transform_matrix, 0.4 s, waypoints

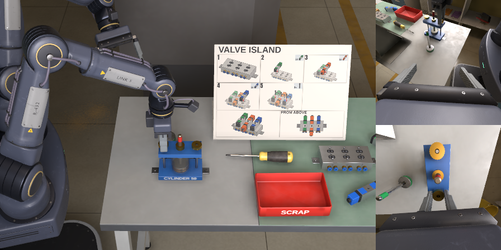R 465 -102 918, 0 0 -100, -21 -98 0, 29. L 410 211 978, 16 -74 -65, -98 -16 -6, 110. Base. Camera 245 -1216 2037, 19 71 -68, 97 -26 0
right matrix: 0.978 -0.207 0.001 0.465 -0.207 -0.978 -0.003 -0.102 0.002 0.003 -1.000 0.918; gripper: 0.029
left matrix: 0.063 -0.985 0.162 0.410 -0.653 -0.163 -0.739 0.211 0.754 -0.059 -0.654 0.978; gripper: 0.110
base: 0.000 0.000 0.000

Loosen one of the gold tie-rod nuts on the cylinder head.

right matrix: 0.999 -0.051 0.001 0.464 -0.051 -0.999 -0.004 -0.102 0.001 0.004 -1.000 0.918; gripper: 0.044
left matrix: 0.062 -0.985 0.162 0.410 -0.654 -0.163 -0.739 0.211 0.754 -0.061 -0.654 0.978
